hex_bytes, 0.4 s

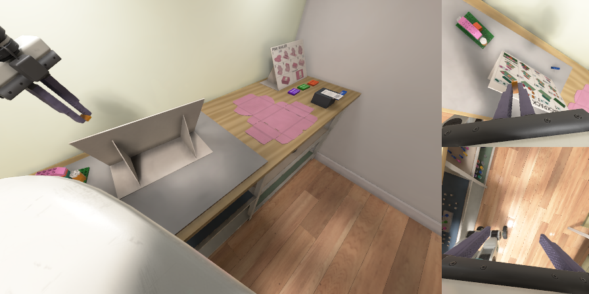R 443 259 -35, 0 100 0, 77 0 -63, 128. L -380 243 357, 9 96 26, 28 -27 92, 15. Base. Head 30 46. Camera 564, 0 72 70, 100 0 0

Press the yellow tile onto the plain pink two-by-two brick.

800800800800800800000C4A63783B8098C74EEFFF800800800800800
